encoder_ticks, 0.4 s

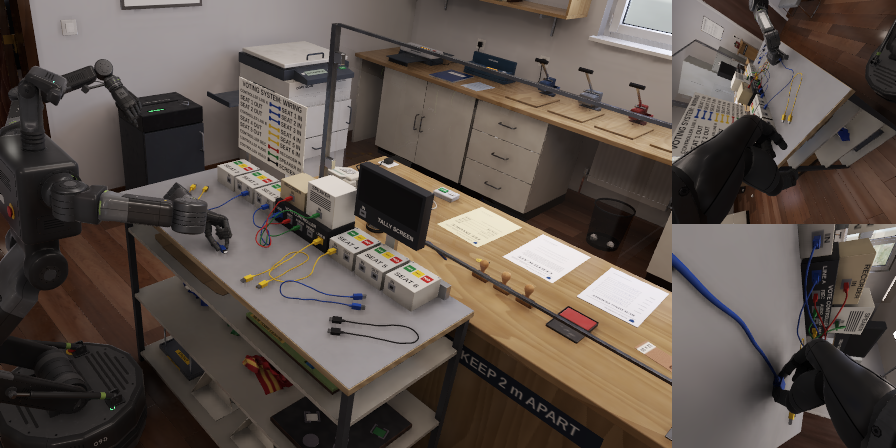R joints 91 44 -106 115 35 -110 66, 466 -312 873, -14 -71 -69, 98 -20 1, 5, tips 15 31 124, 15 60 126, 7 43 74, -10 40 66, -21 39 60. L joints 118 69 -97 77 129 -82 -87, 503 401 1073, 35 0 -94, 0 100 0, 20, tips 15 -22 124, 15 -71 126, 7 -43 74, -10 -40 66, -21 -39 59. Torso joints 249. Base. Camera -437 -1759 1941, 61 62 -49, 74 -66 9
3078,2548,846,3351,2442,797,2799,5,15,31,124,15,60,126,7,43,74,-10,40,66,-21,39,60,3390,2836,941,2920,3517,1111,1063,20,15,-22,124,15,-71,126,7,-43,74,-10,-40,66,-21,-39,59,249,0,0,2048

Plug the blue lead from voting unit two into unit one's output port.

3077,2549,846,3351,2443,798,2798,0,16,49,119,19,40,119,7,43,70,-9,40,61,-20,39,56,3391,2836,941,2920,3517,1111,1064,20,15,-23,124,15,-71,126,7,-43,74,-10,-40,66,-21,-39,59,249,0,0,2048
